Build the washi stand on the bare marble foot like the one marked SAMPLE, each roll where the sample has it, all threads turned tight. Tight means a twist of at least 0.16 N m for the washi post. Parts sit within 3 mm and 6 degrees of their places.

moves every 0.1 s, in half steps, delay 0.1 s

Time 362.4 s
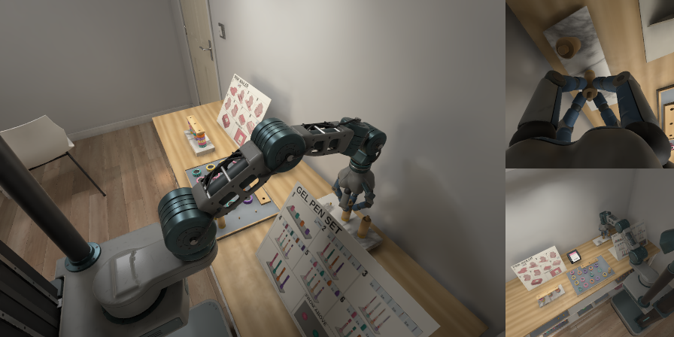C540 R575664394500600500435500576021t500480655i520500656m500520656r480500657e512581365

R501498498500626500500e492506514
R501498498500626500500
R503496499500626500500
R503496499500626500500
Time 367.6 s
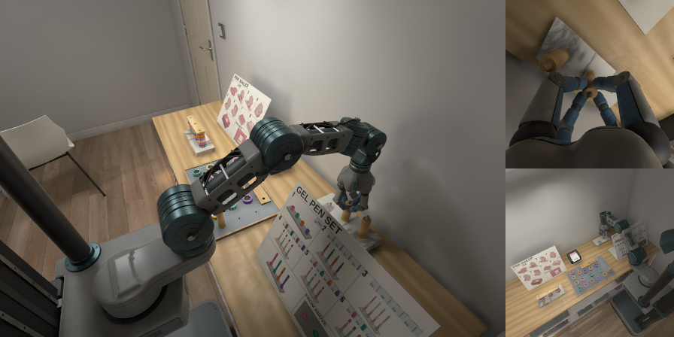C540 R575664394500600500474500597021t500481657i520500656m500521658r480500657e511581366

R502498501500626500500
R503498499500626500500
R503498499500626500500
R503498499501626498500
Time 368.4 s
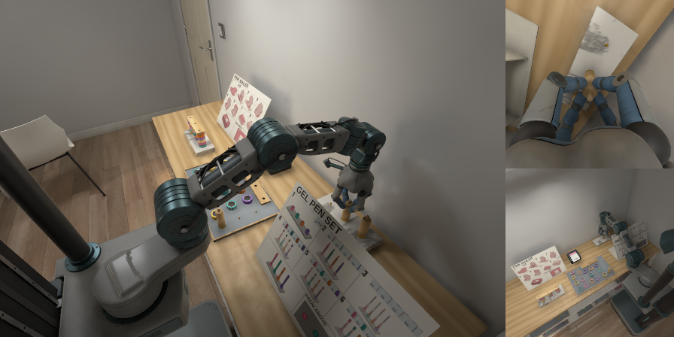C540 R575664395500600500600500505021t500481657i520500656m500521658r480500657e509583370

R501496498501624498500
R502496497500612500500
R502496497500594500500
R502496497500558500500
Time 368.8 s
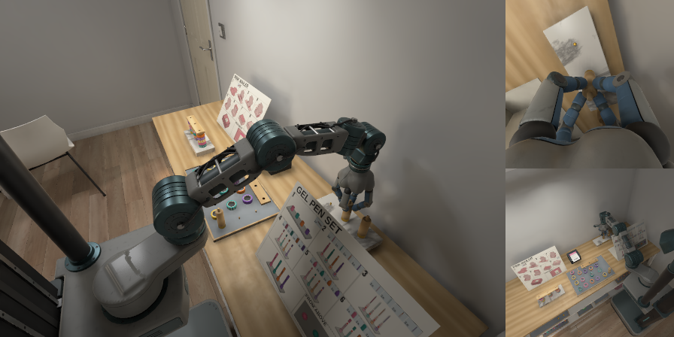C540 R575664395500600500568500427021t500481657i520500656m500521658r480500657e508585371

hold
hold
R501496498501500498500
hold
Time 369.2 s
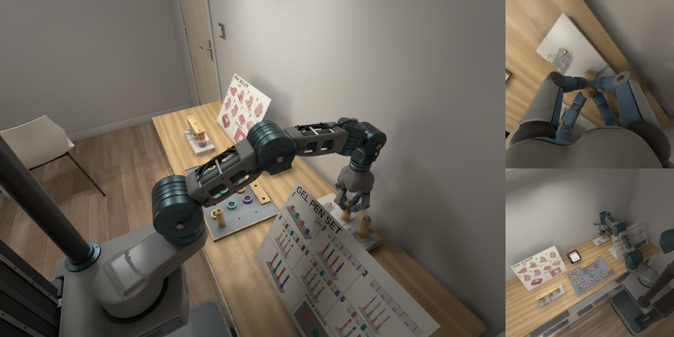C540 R575664395500600499548500412021t500481657i520500656m500521658r480500657e508586371

hold
R501496498500496500500t500509496i488500494m501486493r513500494e499506502
R501496498500486500500t500499500i499500500m500499500r499500500
R502496497500448500500t500498500i502500500m500502500r498500500
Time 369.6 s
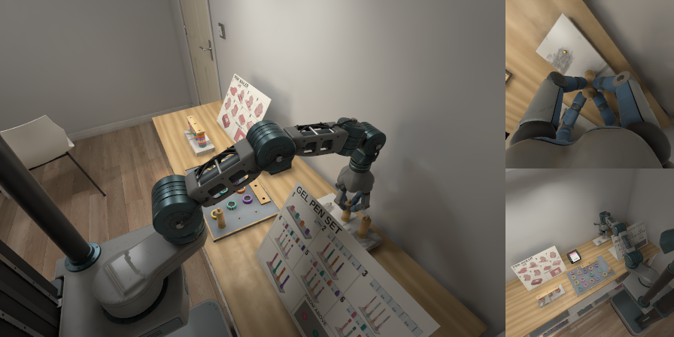C540 R575664395500600500547500412021t500481657i520500656m500521658r480500657e508586371

R502496497500404500500t500496500i504500500m500504500r496500500
R501498498500380500500t500490500i511500500m500511500r490500500
R498500499500374500500t500489499i513500500m500510500r490500500
R497500501500374500500t500491500i508500501r493500500
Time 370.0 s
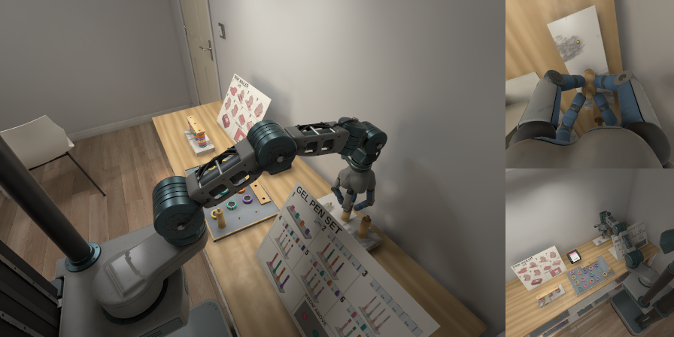C540 R576663394500600500588500452031t500475657i525500657m500525658r475500657e509585370

R499500502500376500500t500497500i503500500
R499502502498376499500
R500500500498374499500t500501500
R498500499499374502500e503498495
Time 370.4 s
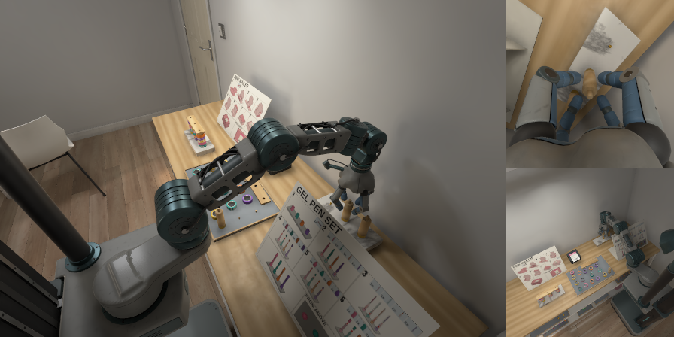C540 R575663394500600500593500538046t500467657i533500657m500532658r468500657e510582369

R500500500499374502500
R500500500500374500500
R500500500500376500500
R501500498500376500500
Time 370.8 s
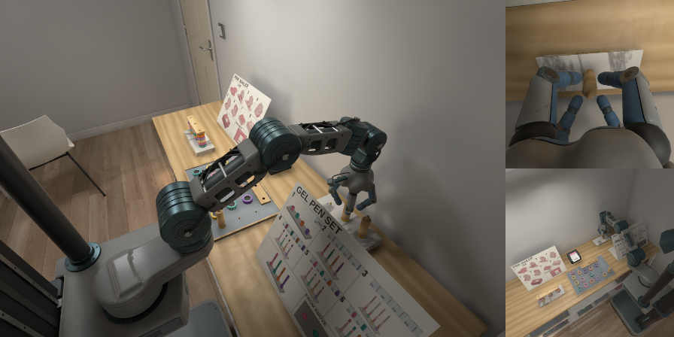C540 R575663395500600500527500596046t500467657i532500657m500532658r468500657e511582367

R500500500500384500500t500505500i495500500m500493499r506500500
R500500500500428500500t500511500i489500500m500487499r512500500
Rt500511500i489500500m500487500r512500500
R500500500500500500500t500511500i489500500m500490500r511500500
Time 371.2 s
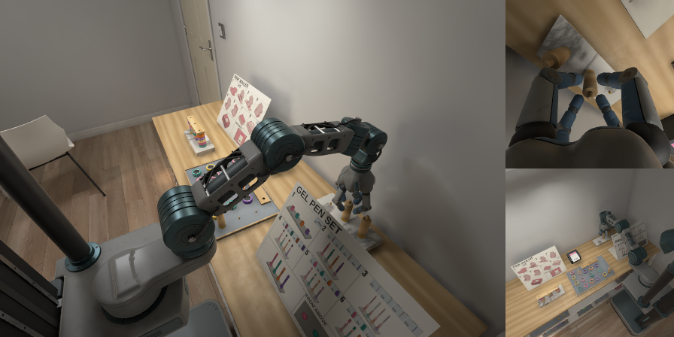C540 R575663394500600500455500589036t500472657i528500657m500527657r472500658e512581365

R500500500500514500500t500503498i494500497m500494497r506500497
R500500500500554500500t500508495i485500492m500484491r516500491
R500500500500594500500t500515490i475500484m500473483r526500483
R500498500500618500500t500516490i474500483m500472482r528500482
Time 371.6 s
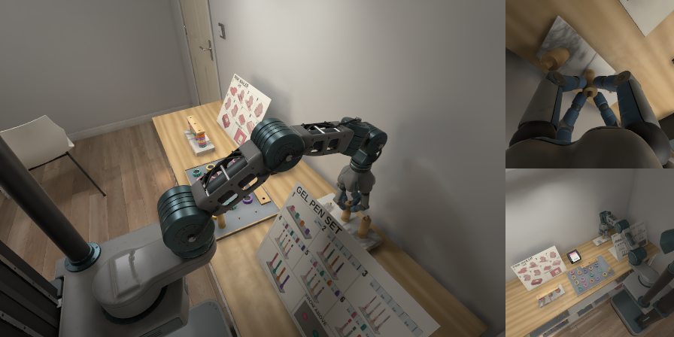C540 R575663394499600500460500592024t500479657i522500657m500522658r479500658e512581366

R500498500500624500500t500515491i474500484m500473483r526500483
R501496498500626500500t500515492e488508514
R500496500500626500500i475500485r526500484
R500496500500626500500
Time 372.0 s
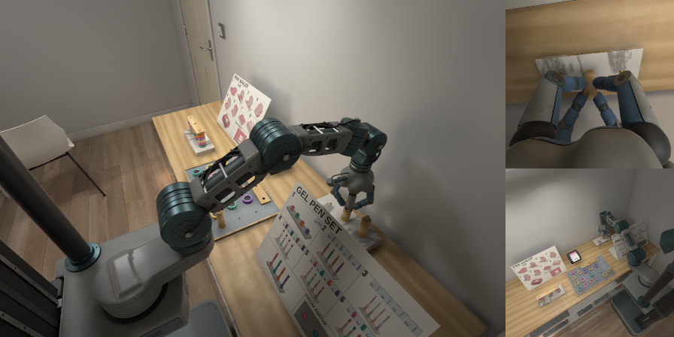C540 R575664394500600500551500586021t500480655i521500656m500520656r480500656e510582368

R500496500500624500500
R500496500500624500500
R501496498500626500500
R501496498500626500500
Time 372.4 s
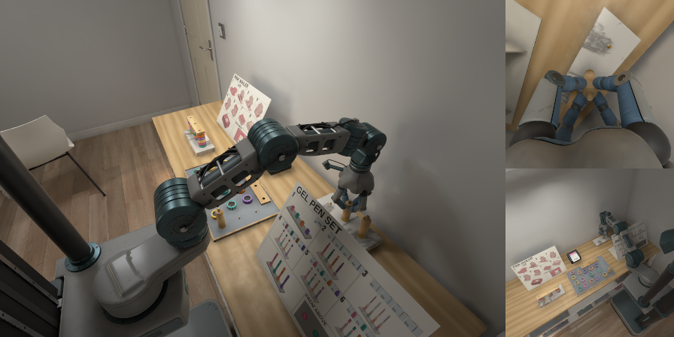C540 R575664394500600500599500514021t500480655i520500656m500520656r480500656e509584369

R501496498500626500500
R501496498500624500500
R500496500500616500500
R501496503500576500500i474500484m500476485
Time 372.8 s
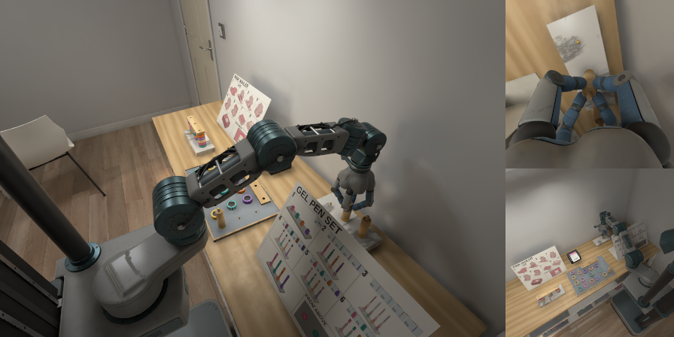C540 R575664394500600500574500433021t500479655i521500656m500519656r481500656e509585370

R502498501500532500500
hold
hold
Rt500512494i480500489m500482490r519500489
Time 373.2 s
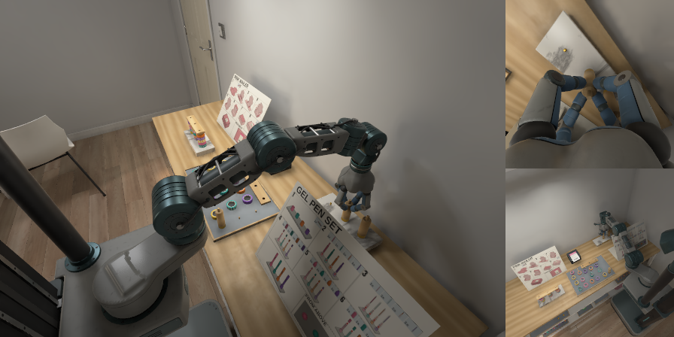C540 R575664394500600500549500413021t500478656i521500656m500519655r481500656e509586371

R501496503501500498500t500504498i493500497m500494497r507500497
R501490503t500499500i501500500m500501500r499500500e494500503
R499478502t500497500i503500500m500503500r497500500
R493456505500500500500t500496500i505500500m500505500r496500500
R482442508500496500500t500490501i510500501m500512501r489500500
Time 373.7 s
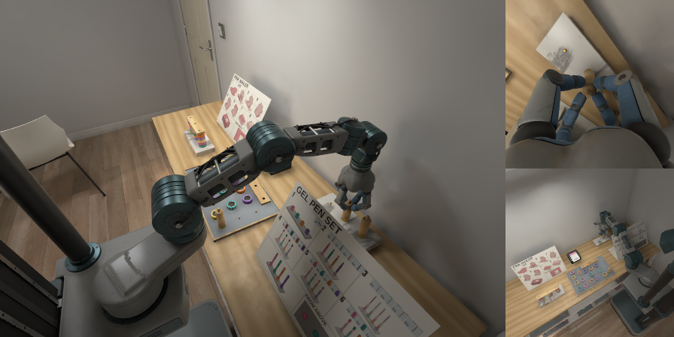C540 R575662394500600500549500413026t500476656i522500656m500521656r477500657e508585371

R461450517500492500500t500492501i509500501
R436468528499488502500t500495501i507500501
R416484535499484502500m500504501
R403494537499480502500t500499500i502500500
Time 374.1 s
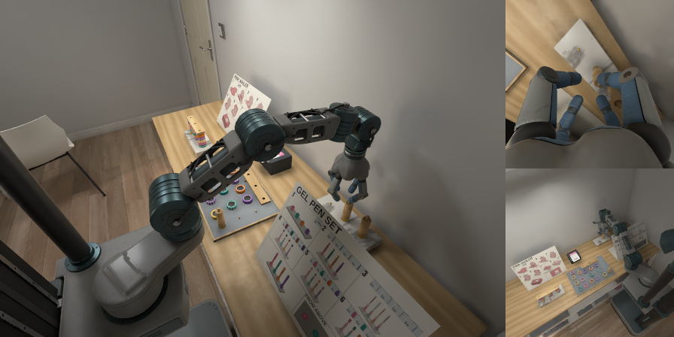C540 R570653397501600500552500414044t500468657i531500657m500531657r469500657e500577373

R393498533500480500500t500499500
R391500530500480500500i501500500m500501500
R389500524499480502500
R390500520499478502500
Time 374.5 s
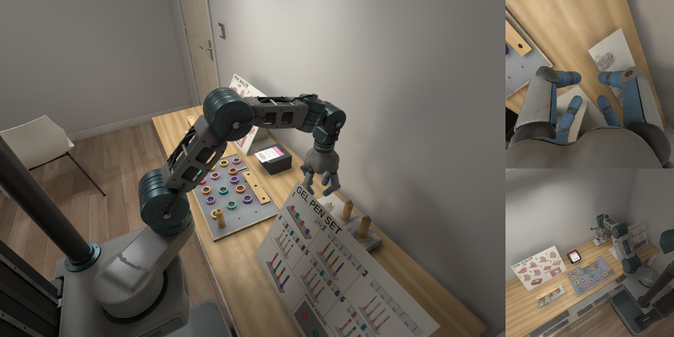C540 R547651405501600501564500423047t500466657i533500657m500533657r467500657e483565377

R389500513499478502500
R388498507499480502500t500499500i501500500m500501500r499500500
R386498502499480502500e408470496
R387500495499480502500
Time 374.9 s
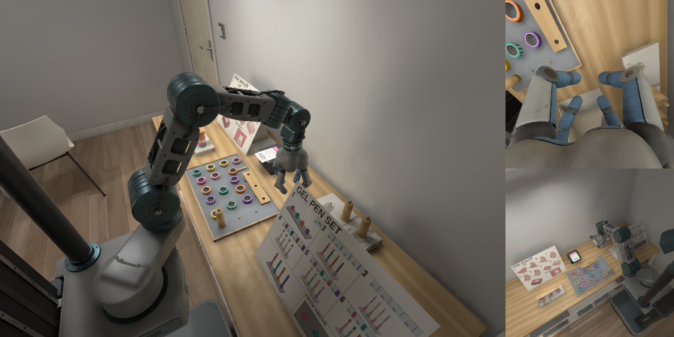C540 R527652407500600500574500433048t500466657i533500657m500534657r467500657e465557377

R388500491499480502500
R391500486499480502500
R392500480500480500500
R390500474498480499500
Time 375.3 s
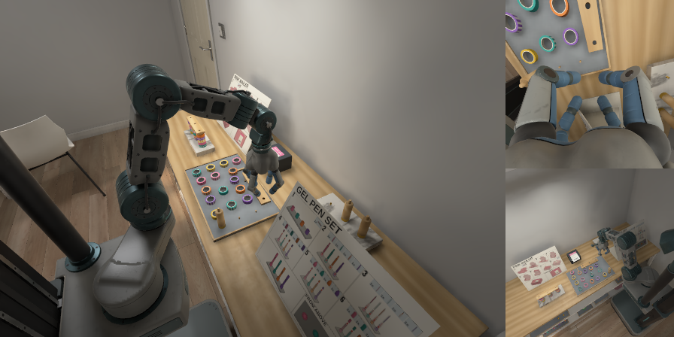C540 R500652406500600500584500446050t500465657i534500657m500534657r466500657e446551374

R392498468497480501500
R396500464499480502500
R404500463499482502500
R417504464499484502500
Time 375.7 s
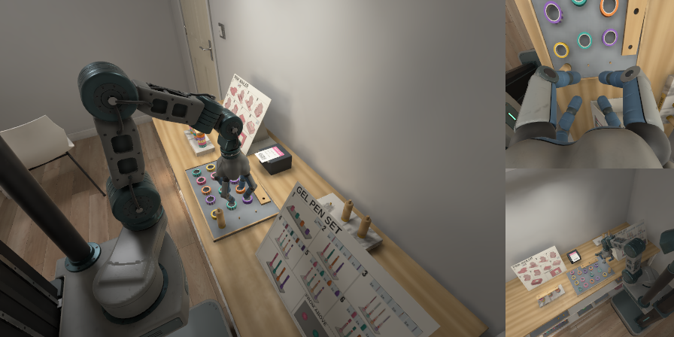C540 R478652400501600500591499459050t500465657i534500657m500534657r466500657e427547367

R441514473499488502500e451498488
R465524485499492502500e478500506
R483526493e500502512
R497520498
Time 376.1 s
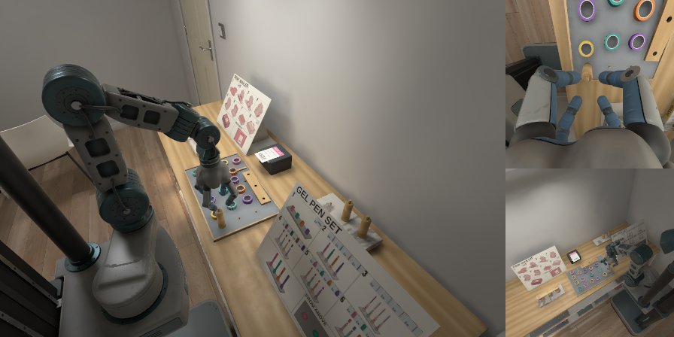C540 R465654394500600501594500467050t500465657i534500657m500534657r466500657e416546363

R503510499
hold
R500500500
hold
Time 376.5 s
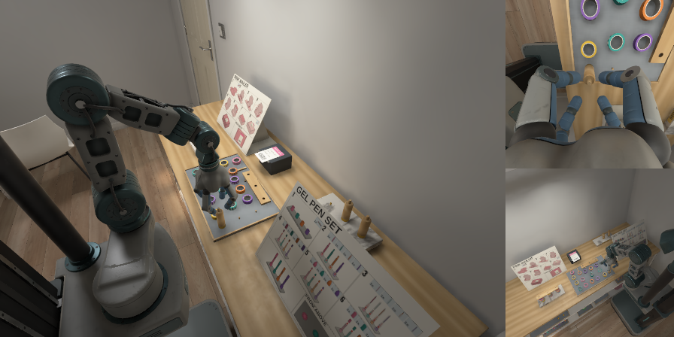C540 R464657394500600500595500468050t500465657i534500657m500534657r466500657e417546364

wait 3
R501502498
R499504497
R499508497
R497512498m500499500
R498528499t500504499i493500498m500493498r506500498e511508513
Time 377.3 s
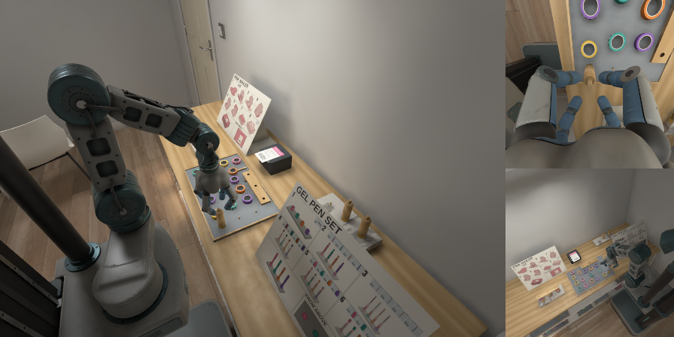C540 R464658394500600500595500467050t500465657i534500657m500534657r466500657e417546364

R500544500t500503500i497500500m500497500r503500500e522512522
R498560499t500504499i493500498m500493498r507500498e538514526
R501566498t500501501i500500501m500500501r500500501e544518528
R503564499t500503499i494500498m500494498r505500498e542522527
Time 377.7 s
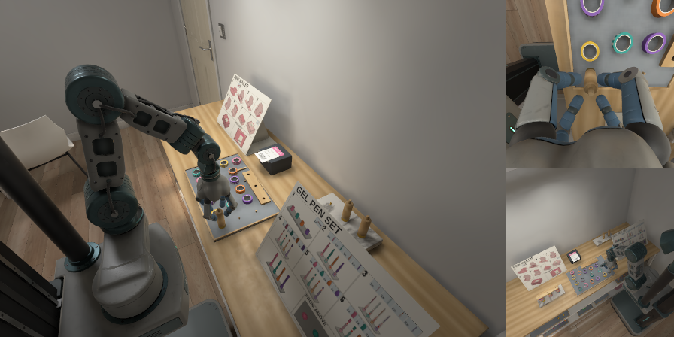C540 R464668393500600500595500468041t500469656i529500656m500529656r471500656e422548368

R498554499t500498501i502500501m500502501r497500501
R498536499t500505499i492500498m500492498r508500498
R500518500500500500500t500502501i499500502m500499502r500500502
R500506500t500510500i491500501m500492501r508500501
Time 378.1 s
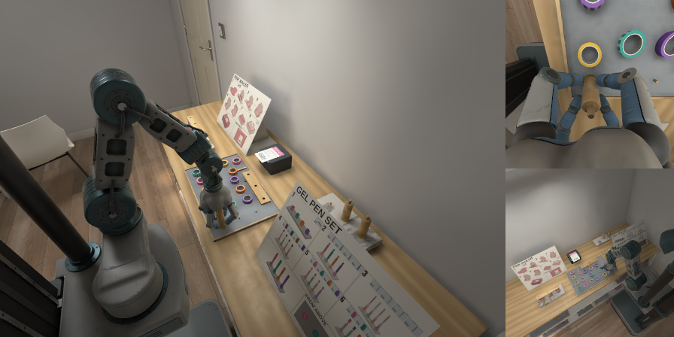C540 R464678393500600500595500468035t500471657i526500656m500526656r473500656e430552373

Rt500502501i501500501m500502501r500500502
Rt500506498i491500497m500491497r508500497
Rt500509495i483500491m500483491r516500492
Rt500513493i478500488m500478488r521500488
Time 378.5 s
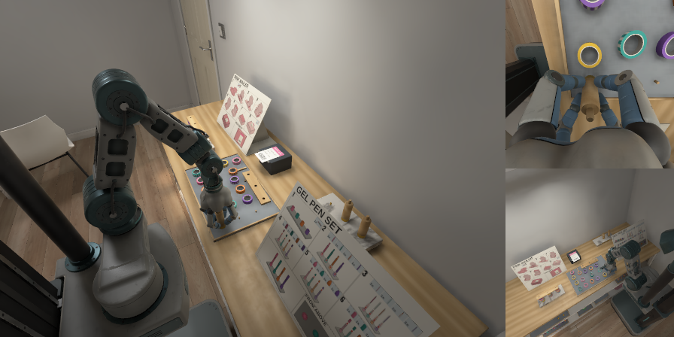C540 R464678393500600500595500468028t500476657i524500657m500523657r477500657e430553373

Rt500508496i485500493m500486493r512500494
Ri486500493
Rt500507497m500487494
hold
R500496500
R500488500
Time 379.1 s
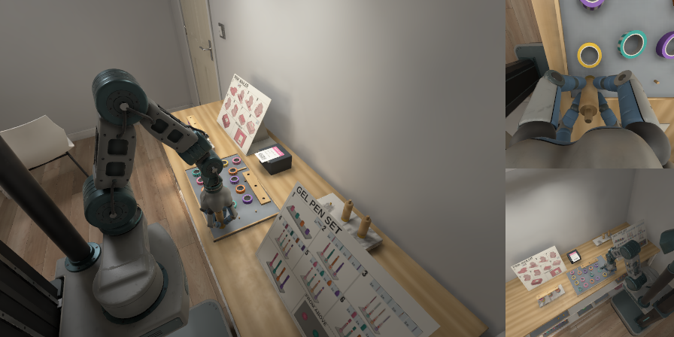C540 R464679393500600500595500468022t500478655i521500656m500520655r480500655e430553373

R500470500
R503446502500498500500
R517428507500492500500
R535422515500484500500t500509496i483500491m500484492r514500493
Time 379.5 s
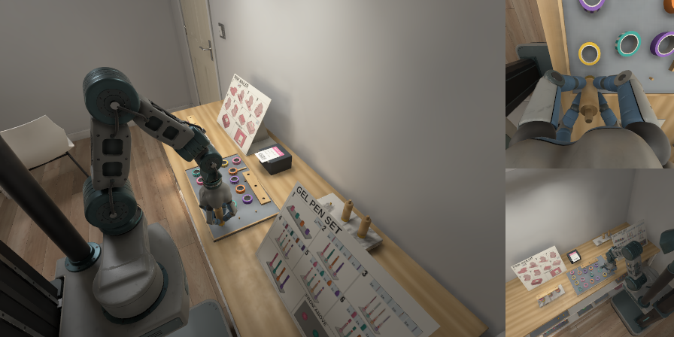C540 R464673394500600500595500468022t500478655i521500656m500520655r480500655e426550371

R560436525500474500500t500510495i481500490m500482490r516500492
R581460535500464500500t500512494i478500488m500480489r518500490
R597482539499456502500
R603494538499454502500
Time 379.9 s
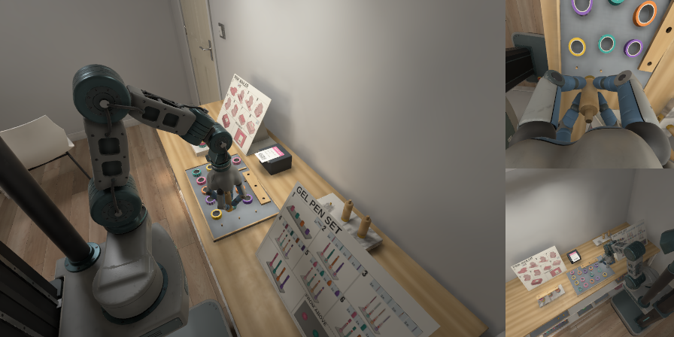C540 R475660398500600500599500485022t500479655i521500656m500519655r480500655e426549370

R605500535500452500500
R604500532501452498500
R606500528501454498500e579532527
R607500527501454498500
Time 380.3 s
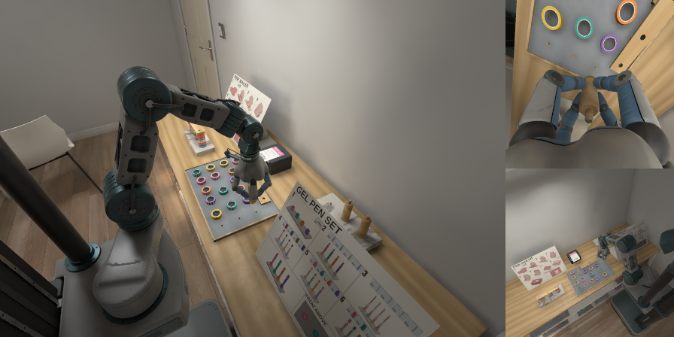C540 R496659406499600499598501519022t500479655i521500656m500519655r480500655e445554377

R607500522501454498500
R611500520501452498500
R611500515501452498500
R608500513501454498500
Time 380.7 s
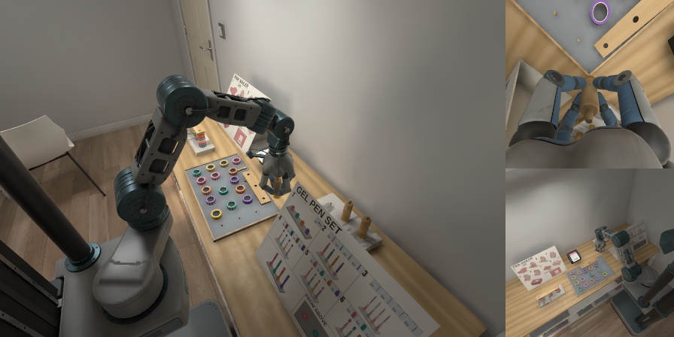C540 R519659411500600499586501550022t500479655i521500656m500519655r480500655e462561381

R608500509500454500500
R610500505500454500500
R610500501501454498500
R609498498503454499500
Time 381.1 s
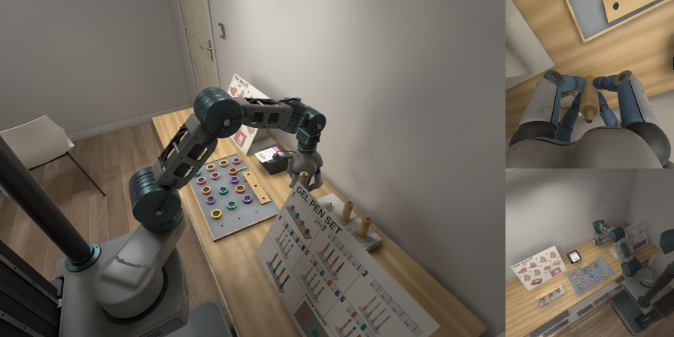C540 R541659413499600499565501576022t500479655i521500656m500519655r480500655e481570383

R600498498503456499500
R586500494501462498500
R562500496501474498500i478499487m501480488r518499490
R535498499501486498500
